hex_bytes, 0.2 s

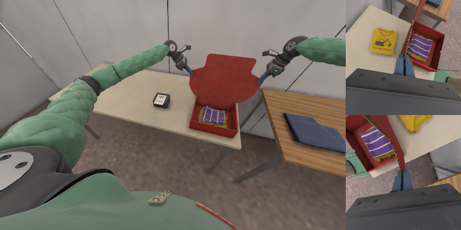R 533 405 622, -22 97 12, 49 0 87, 3. L 125 413 742, 69 72 -5, -8 0 -100, 3. Base. Head 17 49. Camera 716, 0 76 65, 100 0 0

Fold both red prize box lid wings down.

80B78A80578F802995F3A80888B8009298056CEF4C800800800800800
